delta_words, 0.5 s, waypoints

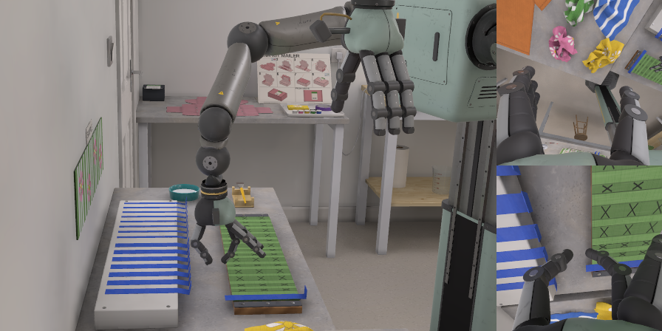R -53 639 1470, 5 100 -1, 99 -5 10, 19, tips 0 -19 145, 23 103 129, 0 17 146, -23 102 129. L 172 192 972, 0 100 0, -40 0 92, 126, tips 0 76 145, 23 -74 147, 0 -74 147, -23 -74 147. Base. Camera 720, 1 27 96, 100 -3 0

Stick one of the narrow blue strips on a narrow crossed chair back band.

R left 63 up 10 away 182 tipnear 1 tipleft 14 open 1t500500500i500499500m500500500r500500500 L right 0 tipaway 0 B500500500
